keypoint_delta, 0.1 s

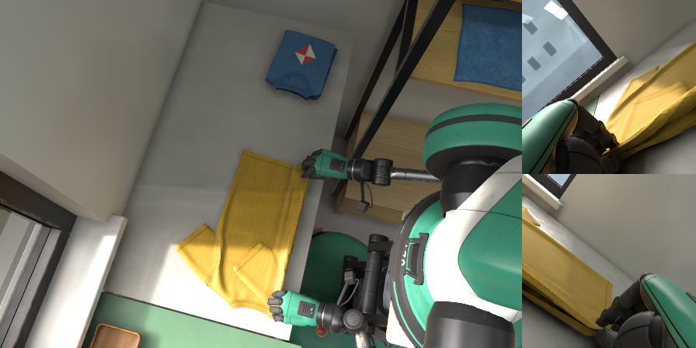R 133 1175 410, -49 86 14, -83 -51 21, 0, tips 16 38 124, 22 52 126, 2 48 124, -12 47 122, -28 49 109. L 43 1174 62, -49 86 12, 83 51 -22, 0, tips 16 -38 124, 22 -54 126, 3 -51 126, -12 -47 122, -27 -49 109. Base. Camera 1199, 0 94 33, 100 0 0

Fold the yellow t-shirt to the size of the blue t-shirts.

R502502500504503499496498501t506545472i496471485m503490493l500500500 L502501500500500500500501500t506456472i497528485m502514492r500500500l499499500 B500500500
